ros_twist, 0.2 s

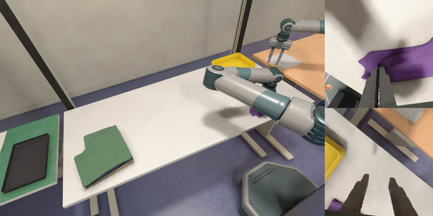R 642 -323 129, 0 0 -100, -91 -41 0, 44. L 412 33 40, 3 -4 -100, 63 -77 5, 4. Base. Camera -36 863 886, 65 -26 -71, -46 -88 -9

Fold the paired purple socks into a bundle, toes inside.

right_twist: {linear: {x: 0.000, y: 0.000, z: 0.000}, angular: {x: 0.00, y: 0.00, z: 0.00}}
right_gripper: {position: 0.044}
left_twist: {linear: {x: 0.027, y: -0.033, z: 0.056}, angular: {x: 0.15, y: 0.15, z: 0.00}}
left_gripper: {position: 0.003}
cmd_vel: {linear: {x: 0.000, y: 0.000}, angular: {z: 0.00}}
